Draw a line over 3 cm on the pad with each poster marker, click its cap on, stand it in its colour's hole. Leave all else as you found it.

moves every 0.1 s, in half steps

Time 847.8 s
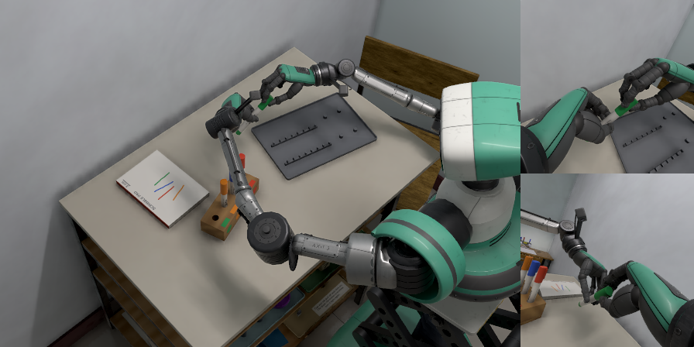C554 R520833555432566467429429504008t515535623i525559625m505556624r490543556l478542551e646838547 L509838549557577529543502410009t512464623i516441625m503440626r488441620l472445610e520809435

R492524491t504529487i495480491m500489494 L515478508502502499500t508470486m502512494
R492522491 L515478508
Rt504529486i496484493m500487493 L516478510t508469485i504520492m501510495
Ri498482493
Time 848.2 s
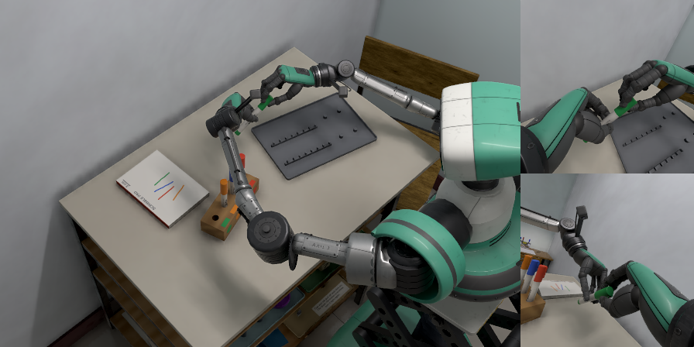C554 R520833556432565467430429504008t515536623i523560625m505556624r490543556l478542551e646838547 L509838549557577528543501410009t511464623i516440625m504440626r488441620l472445610e520809435

R493520488
hold
R494516490 L512482508
R496510493 L507488505
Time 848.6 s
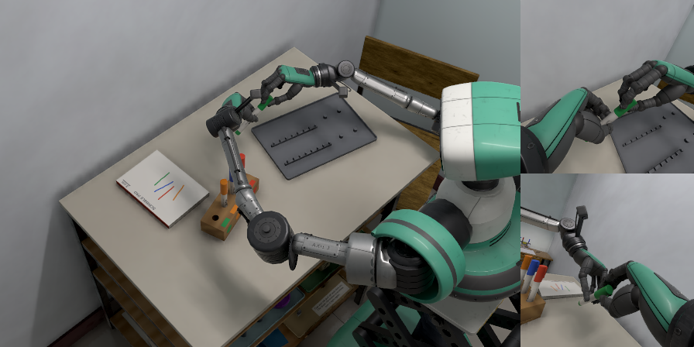C554 R520833555432565467430429504007t516537622i526561625m506556624r490543556l478542551e646838547 L509838549557577529543501410009t510464623i518440626m503440626r488440620l472445610e521809435

R498504494 L503494503
R499500496t503527488i495483494m499488494 L498500501
R502496499 L498502501
R504494499t503525489 L499502498
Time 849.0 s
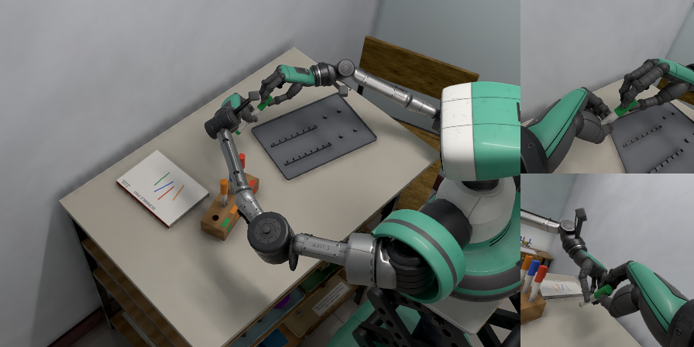C554 R520833555433566467429430504007t516537622i526561626m506557624r490543556l478542551e646838547 L509839549558576529542502409008t512464623i518441626m503440626r488440620l472445610e521809435

R506492500 L499502498
Rt502518493i495486495m499491495
Rt502517494i496487496m499492496
Rt502519492i496487495m500491495
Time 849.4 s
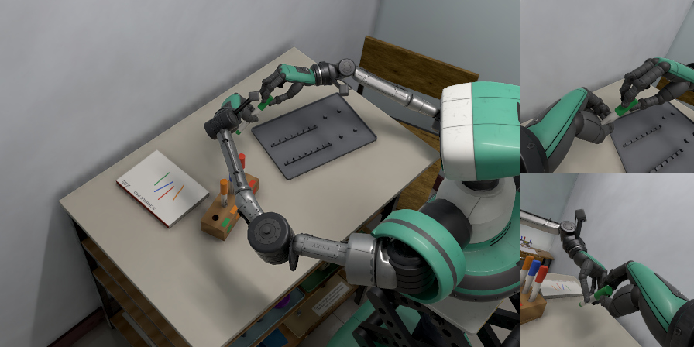C554 R520833555433566467429430504008t515536623i525561626m505557624r490543556l478542551e646838547 L509839549558576529542503409008t513464623i519441626m504440626r488440620l472445610e521810435

Rt503522491i496486495m500490495 Lt505469485r500502500
Rt503521491m500491495 Lt503476490i501515495m501508497r500501500
R500498500t503520492m500491496 Lt501492497i501505498m500503499
R499500498t502519492i497486495 Lt500501500i500499500m500499500r500500499l500499500
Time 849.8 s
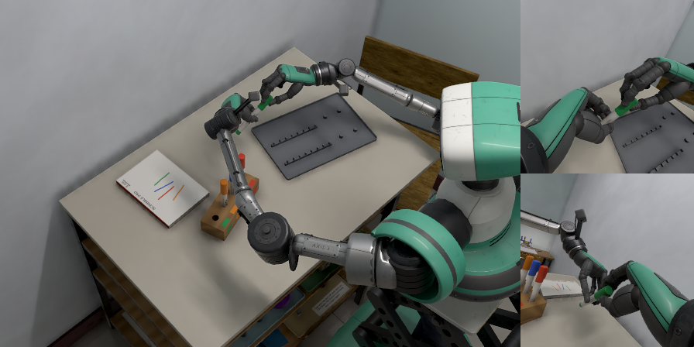C554 R520833555433566466429430504008t515536623i524561626m505557624r490543556l478542551e646838547 L509839549558576529542503409009t512464623i519440626m504440626r488440621l472445610e521810435

Rm500492496 Lt500501500i499499500r500499500l500498500
Rt501512496i498490497m500495498 Lt500501500i499498500m500498500r500498500l500497500
Rm500496498 Lt500501500i499498500m500498500r500497500l500497500
R504498502 L499496498t501505500i500495499m500494499r500494500l500493500
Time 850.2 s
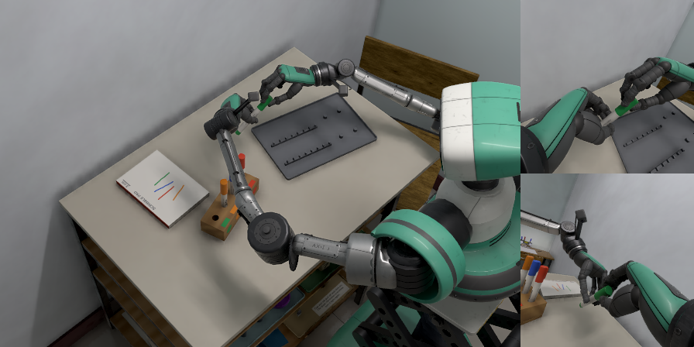C554 R520833555433566466429430504008t515536623i524561626m505557624r490543556l478542551e646838547 L508839549558576529542503409014t512467623i518438626m504438626r488438621l472442610e521810435

R519494507t501512496 L491486492t502507500i501495499r500493501l499489500
R531486505503500497500 L482474479498500501500t502506501i502496500r500496501
R511470475509504489500 L478476453497500505500t501503501m500499500l500494500e482482457
R480456436516508481500t501513495 L472486432495500510500e480482439
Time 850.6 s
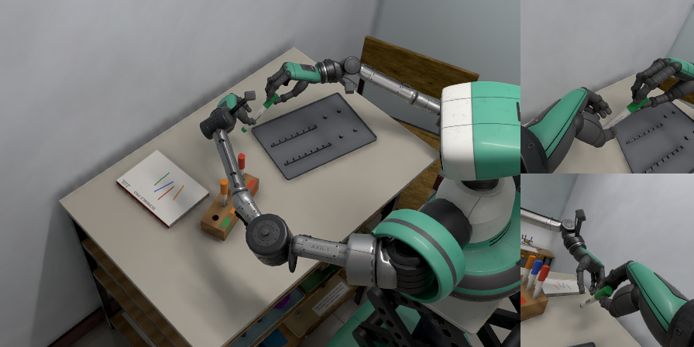C554 R523830555435569469427432503009t515535623i524561626m505557624r490543556l478542551e649836550 L506836545557577528542502409026t514473624i520433625m504433625r488432621l472432610e519808431

R454448405519510476500t501516494i498489496m501494497 L442498434493498511500t501500500i501501500
R448444398519512473500t501513496i498490497m501495498 L412504448492498512500
R446446399519514473500t501515494i498489496m500494497 L404510448492500512500
R449446405519514473500t501517494m500493497 L410512437492500512500
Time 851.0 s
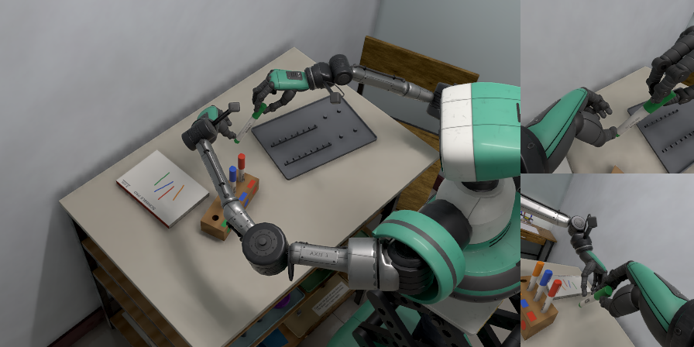C554 R514821537446583484416446501009t515536623i525561626m506557624r490543556l478542551e638825553 L491836533550583525543501410025t515473624i521433626m504433625r488433621l472431610e517805426

R447446403521514475500t501519493i497488496m500492496 L420510421492500512500
R446444399522514474500t502520493i497487496m500491496 L430508410493500511500e494492455
R446446399522514474500 L446510402493498511500e493492433
R450448403521512475500 L463510398493498511500e494494419
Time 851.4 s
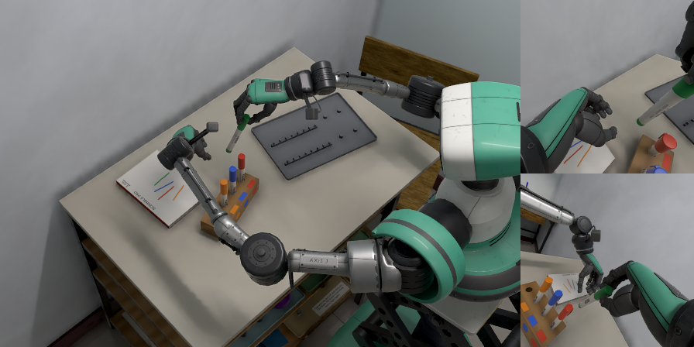C554 R505811520459591500409459502008t515536623i525561626m506557625r490543556l478542551e616811544 L477839518544587521543500410025t515473624i521433626m504433625r488432621l472431610e516804417

R459460420516510479500e423418437 L482508410493500511500
R470468439513508484500e448422450 L495504431495500507500
R484482469e475448474 L502502465
Rt501518493 L504500489498500501500
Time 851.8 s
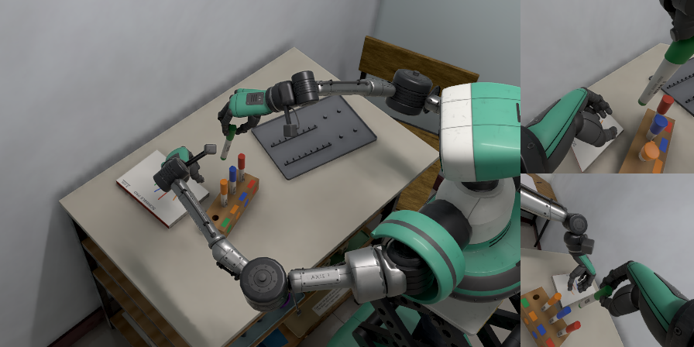C554 R498803505473595513404472505008t515537623i525561626m506557625r490543556l478542551e605796534 L474840500539590519544500410025t515473624i521433626m504433625r488433621l472431610e516804404

Rt501511496i498490497m500494497
hold
hold
Rt501513496 L499498498
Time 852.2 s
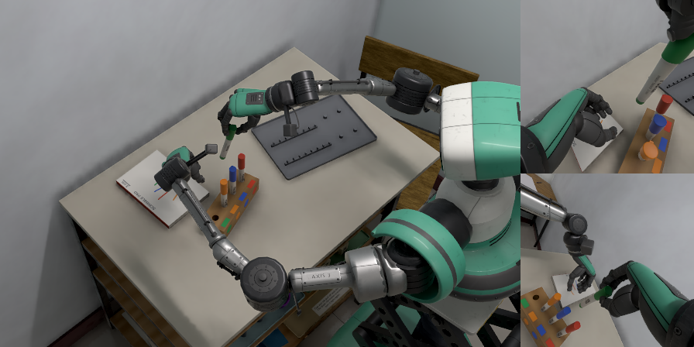C554 R498804506473595512404472505008t515536623i525561626m506557625r490543556l478542551e605796534 L474840501538591518544499410025t515473624i521433626m504433625r488433621l472431610e516803404

hold
hold
B500501501
B500509507
